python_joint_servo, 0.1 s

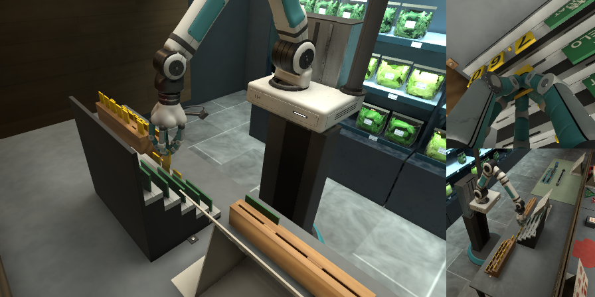R joints 7 22 117 1 35 -8, 548 -61 151, 11 -1 -99, 99 -1 11, 12, tips 0 -9 146, 10 -3 148, 9 14 146, -8 14 147, -11 -3 147. Torso joints 748. Base. Camera 925 574 627, -58 -61 -55, -74 68 3
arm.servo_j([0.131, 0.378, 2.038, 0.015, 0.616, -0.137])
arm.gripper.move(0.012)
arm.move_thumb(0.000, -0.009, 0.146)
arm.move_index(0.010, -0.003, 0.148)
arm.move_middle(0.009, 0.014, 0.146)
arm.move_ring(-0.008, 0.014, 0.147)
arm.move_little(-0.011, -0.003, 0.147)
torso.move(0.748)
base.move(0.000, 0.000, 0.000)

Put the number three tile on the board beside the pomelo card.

arm.servo_j([0.087, 0.425, 1.998, 0.018, 0.607, -0.097])
arm.gripper.move(0.000)
arm.move_thumb(0.000, -0.006, 0.145)
arm.move_index(0.005, 0.000, 0.144)
arm.move_middle(0.007, 0.010, 0.144)
arm.move_ring(-0.006, 0.008, 0.144)
arm.move_little(-0.005, 0.000, 0.144)
